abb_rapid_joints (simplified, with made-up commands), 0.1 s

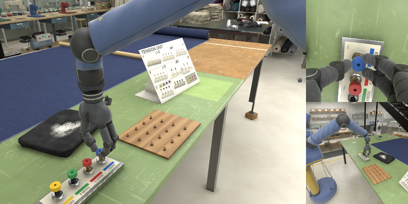R joints -44 133 23 96 -57 26 -43, 760 -554 933, 0 0 -100, -99 13 0, 18, tips 0 -21 175, 15 20 178, -15 20 178. Torso joints 616. Base. Camera 358 16 1422, 31 -85 -43, -94 -35 0
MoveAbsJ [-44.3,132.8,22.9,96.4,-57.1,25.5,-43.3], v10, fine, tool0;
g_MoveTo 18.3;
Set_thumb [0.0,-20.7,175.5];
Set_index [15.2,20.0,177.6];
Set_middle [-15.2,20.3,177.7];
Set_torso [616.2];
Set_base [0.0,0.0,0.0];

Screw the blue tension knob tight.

MoveAbsJ [-45.4,131.2,25.6,96.2,-59.5,24.4,-20.3], v150, fine, tool0;
g_MoveTo 3.4;
Set_thumb [0.0,-14.5,173.5];
Set_index [15.2,15.6,176.0];
Set_middle [-15.2,15.6,175.9];
Set_base [0.0,0.1,0.0];
